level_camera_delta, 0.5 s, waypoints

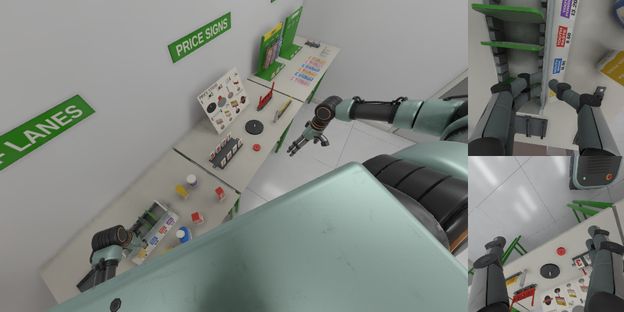R 333 620 421, 0 100 0, -91 0 -42, 126, tips 0 -75 146, 12 74 147, -12 74 147. L -425 814 38, -7 100 4, 84 9 -54, 9, tips 0 13 144, 12 -13 145, -12 -14 146. Base. Camera 911, 0 86 51, 100 0 0

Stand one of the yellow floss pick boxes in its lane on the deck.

R500500500500500500500 L539457482501464496558t500529501i500472501m500472500 B500500500
